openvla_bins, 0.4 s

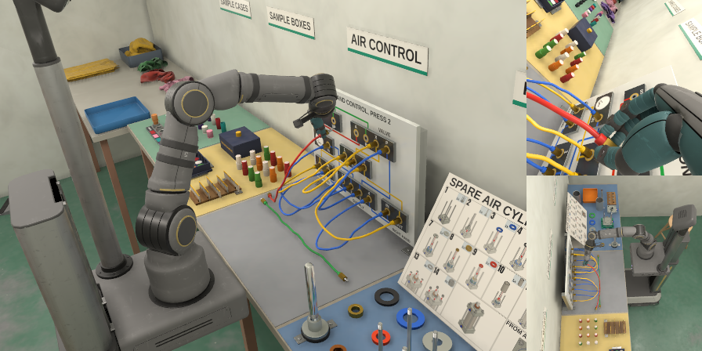R 158 -113 1370, 32 72 61, -24 -56 79, 8, tips 13 30 104, 19 50 105, 4 51 105. Base. Camera 881, -12 -87 -48

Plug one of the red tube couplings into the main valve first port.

156 124 144 128 104 111 1 128 128 128 128 128 128 128 128 128 128 128 128
